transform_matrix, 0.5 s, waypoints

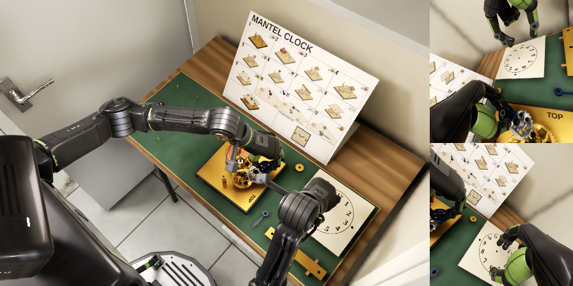R 497 -255 133, 0 -1 -100, 100 0 0, 42, tips 15 18 124, 24 75 125, 6 75 125, -10 40 66, -21 39 60. L 530 -89 80, 1 0 -100, -65 76 0, 22, tips 15 -28 125, 24 -64 125, 6 -66 126, -10 -42 58, -22 -40 53. Base. Camera 153 -343 1007, 32 39 -87, 68 -73 -8
right matrix: 0.002 1.000 -0.003 0.497 1.000 -0.002 -0.008 -0.255 -0.008 -0.003 -1.000 0.133; gripper: 0.042; thumb: 0.015 0.018 0.124; index: 0.024 0.075 0.125; middle: 0.006 0.075 0.125; ring: -0.010 0.040 0.066; little: -0.021 0.039 0.060
left matrix: -0.762 -0.647 0.006 0.530 -0.647 0.762 0.000 -0.089 -0.005 -0.004 -1.000 0.080; gripper: 0.022; thumb: 0.015 -0.028 0.125; index: 0.024 -0.064 0.125; middle: 0.006 -0.066 0.126; ring: -0.010 -0.042 0.058; little: -0.022 -0.040 0.053
base: 0.000 0.000 0.000

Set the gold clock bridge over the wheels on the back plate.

right matrix: -0.001 1.000 0.004 0.483 1.000 0.001 0.001 -0.260 0.001 0.004 -1.000 0.121; index: 0.024 0.076 0.125; middle: 0.006 0.076 0.125; little: -0.021 0.039 0.059
left matrix: -0.762 -0.647 0.006 0.530 -0.647 0.762 0.001 -0.085 -0.005 -0.004 -1.000 0.102; gripper: 0.028; thumb: 0.015 -0.025 0.124; index: 0.024 -0.068 0.125; middle: 0.006 -0.069 0.126; ring: -0.010 -0.041 0.064; little: -0.022 -0.039 0.058
base: 0.000 0.001 0.000
